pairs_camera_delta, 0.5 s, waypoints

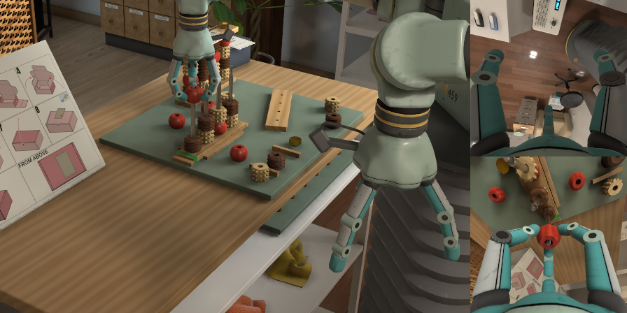R -90 -138 1623, -2 88 48, 10 48 -87, 33, tips 0 -24 145, 21 12 145, -21 12 145. L 181 97 916, -3 88 48, -19 -47 86, 142, tips 0 82 147, 71 -41 147, -71 -41 147. Base. Camera 826, 3 -88 -48

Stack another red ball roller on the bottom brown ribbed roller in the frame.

R: position x=-2 y=+63 z=+35 rotation rx=-0.5 ry=+0.3 rz=+0.5 grip=-15 thumb thumb_x=+0 thumb_y=+16 thumb_z=-7 index index_x=-20 index_y=-11 index_z=-11 middle middle_x=+21 middle_y=-12 middle_z=-11 | L: position x=+0 y=+0 z=+0 | base forward=+0 left=+0 turn_left=+0.0
